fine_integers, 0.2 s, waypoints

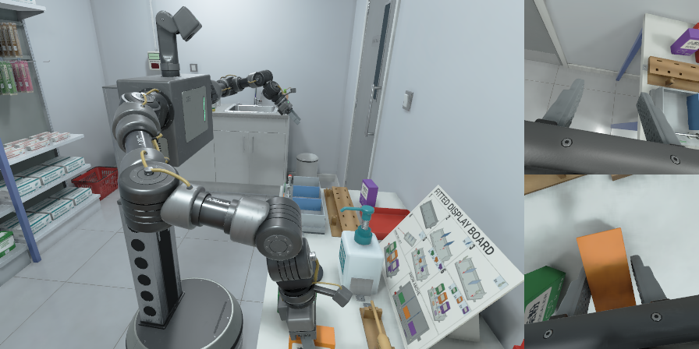R 578 -563 64, 26 1 -97, 2 -100 0, 46. L 472 550 289, 70 0 -72, 0 -100 0, 65. Base. Camera 544 -998 607, -15 91 -38, 99 17 1
57795,-56342,6423,-31083,-285,-4118,4594,47195,54978,28909,-29079,11,-11781,6514,0,0,0

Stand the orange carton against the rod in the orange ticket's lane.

57767,-56320,6429,-31117,-262,-4231,4444,47150,54999,28862,-29108,3,-11731,6514,-20,0,-3
